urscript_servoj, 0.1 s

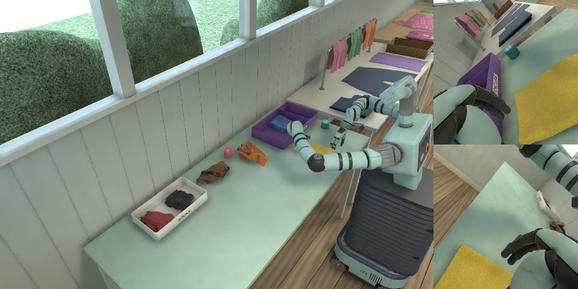R joints 82 43 -60 128 88 -75 51, 375 45 99, -3 8 -100, 30 95 7, 52, tips 13 7 104, 18 72 105, 3 72 105. L joints 79 61 -55 90 127 -70 -13, 574 137 98, -3 -10 -99, -31 95 -9, 52, tips 12 -7 105, 18 -71 106, 3 -72 106. Torso joints 158. Base. Camera -105 1631 1267, 54 -59 -59, -76 -65 -5
servoj([1.4380, 0.7563, -1.0449, 2.2372, 1.5389, -1.3039, 0.8941]) # right
rq_move(90) # right
set_thumb([0.013, 0.007, 0.104]) # right
set_index([0.018, 0.072, 0.105]) # right
set_middle([0.003, 0.072, 0.105]) # right
servoj([1.3732, 1.0701, -0.9683, 1.5710, 2.2252, -1.2181, -0.2319]) # left
rq_move(90) # left
set_thumb([0.012, -0.007, 0.105]) # left
set_index([0.018, -0.071, 0.106]) # left
set_middle([0.003, -0.072, 0.106]) # left
set_torso([0.158])
set_base([0.000, 0.000, 0.0000])

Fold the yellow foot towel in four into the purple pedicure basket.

servoj([1.4210, 0.8437, -1.0184, 2.2955, 1.5224, -1.3112, 1.0116]) # right
rq_move(87) # right
set_thumb([0.013, 0.006, 0.104]) # right
servoj([1.3848, 1.1320, -0.9983, 1.6490, 2.1668, -1.1339, -0.0922]) # left
rq_move(88) # left
set_index([0.018, -0.072, 0.106]) # left
set_torso([0.159])
